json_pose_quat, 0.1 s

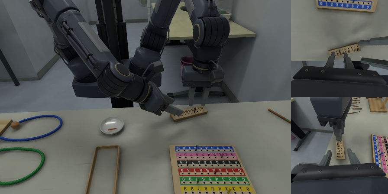R 494 178 55, -10 78 -61, 99 13 0, 52. L 492 256 60, 0 0 -100, -22 -98 0, 28. Camera 898 22 409, -80 12 -59, 17 98 -3
{"right": {"position": [0.494, 0.178, 0.055], "rotation": [0.331, -0.592, -0.675, -0.290], "gripper": 0.052}, "left": {"position": [0.492, 0.256, 0.060], "rotation": [0.002, 0.994, -0.110, 0.001], "gripper": 0.028}}

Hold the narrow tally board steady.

{"right": {"position": [0.493, 0.180, 0.050], "rotation": [0.328, -0.592, -0.677, -0.290], "gripper": 0.045}, "left": {"position": [0.492, 0.255, 0.055], "rotation": [0.000, 0.994, -0.105, -0.002], "gripper": 0.022}}
